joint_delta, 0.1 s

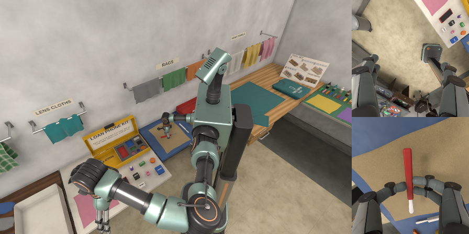R joints -3 12 85 12 -83 62, 395 -314 824, 0 0 -100, 45 -89 0, 10, tips 0 -15 129, 12 12 130, -12 12 131. L joints 19 106 100 -71 106 -80, 373 520 1396, 0 0 -100, 0 -100 0, 126, tips 0 75 145, 12 -74 147, -12 -74 147. Torso joints 894. Base. Camera 88 717 2072, 15 -71 -69, -98 -18 -3

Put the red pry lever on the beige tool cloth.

R493520490520516409490t500503499i500498499m500498499 B500500500
